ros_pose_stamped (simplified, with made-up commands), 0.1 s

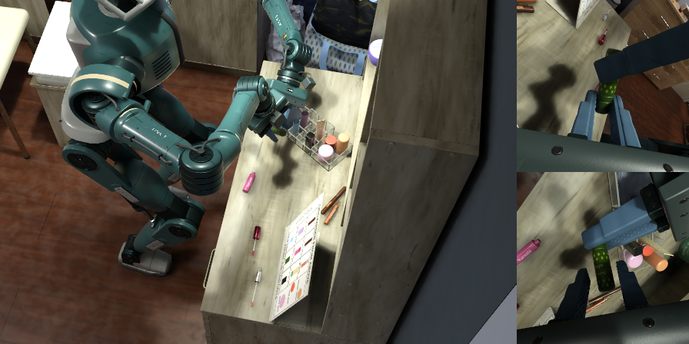R 424 -76 147, 31 13 -94, 52 81 29, 34. L 408 -49 115, -13 -85 -50, -87 -15 48, 17. Base. Camera 556 -1139 1722, -9 51 -86, 98 18 1
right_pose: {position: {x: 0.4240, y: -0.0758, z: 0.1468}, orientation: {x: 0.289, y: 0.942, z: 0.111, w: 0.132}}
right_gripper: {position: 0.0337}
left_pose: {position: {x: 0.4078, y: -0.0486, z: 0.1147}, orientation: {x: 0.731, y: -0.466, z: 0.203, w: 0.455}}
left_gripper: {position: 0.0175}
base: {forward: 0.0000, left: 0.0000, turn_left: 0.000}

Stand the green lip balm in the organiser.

right_pose: {position: {x: 0.4244, y: -0.0761, z: 0.1472}, orientation: {x: 0.289, y: 0.943, z: 0.119, w: 0.112}}
left_pose: {position: {x: 0.4074, y: -0.0483, z: 0.1142}, orientation: {x: 0.731, y: -0.467, z: 0.202, w: 0.455}}
left_gripper: {position: 0.0003}
base: {forward: 0.0000, left: 0.0001, turn_left: 0.000}
